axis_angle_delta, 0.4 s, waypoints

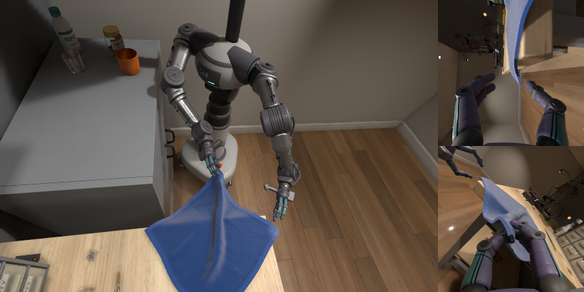R 383 263 844, 54 84 -11, 59 -28 76, 0, tips 0 -3 98, 8 4 98, -8 4 98. L 364 502 810, 95 29 -11, -10 -3 -99, 38, tips 0 25 96, 8 -25 97, -8 -25 97. Camera 676 415 1480, -50 -28 -82, -61 79 10

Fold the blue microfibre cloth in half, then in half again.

right position: 0.0 0.0 0.0; thumb: 0.0 3.0 -2.4; index: 0.0 -2.3 -1.5; middle: 0.0 -2.3 -1.5
left position: 3.3 1.1 -1.0; rotation: -0.38 0.76 0.53 0.1; gripper: 3.3; thumb: 0.0 -0.2 0.0; index: 0.0 0.3 0.0; middle: 0.0 0.2 0.0
